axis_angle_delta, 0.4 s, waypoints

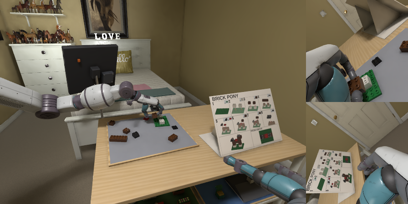R 671 -533 253, 52 82 -24, 76 -57 -31, 119, tips 21 -14 152, 30 130 154, 6 130 155. L 880 69 72, 27 -5 -96, -82 51 -25, 13, tips 24 -34 133, 27 -80 136, 9 -56 79. Base. Camera 303 -574 541, 60 69 -40, 75 -66 0

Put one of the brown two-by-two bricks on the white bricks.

right position: 0.0 0.0 0.0; thumb: 0.0 0.0 0.0; middle: 0.0 0.0 0.0
left position: 3.7 -2.6 -1.4; rotation: 0.18 0.98 0.02 14.7; gripper: 0.0; thumb: 0.1 -1.5 -0.6; index: 0.2 1.6 -0.7; middle: 0.0 0.0 0.0
base: 0.0 0.0 0.0
